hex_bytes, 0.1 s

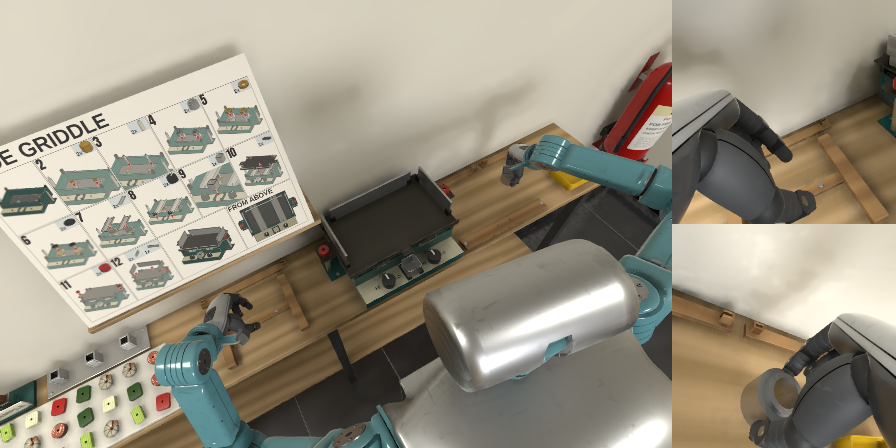R 405 865 706, 0 100 0, 5 0 100, 27, tips 15 18 124, 15 74 126, 6 45 63. L -279 752 276, 37 91 19, 46 0 -89, 20, tips 15 -22 125, 15 -72 126, 6 -44 74. Base. Camera 912, -10 83 55, 99 12 0

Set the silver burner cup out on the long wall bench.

81A81C8A5800800800E09800800800800800800800800800800800800800800800C99800800800800800800800800800800800800
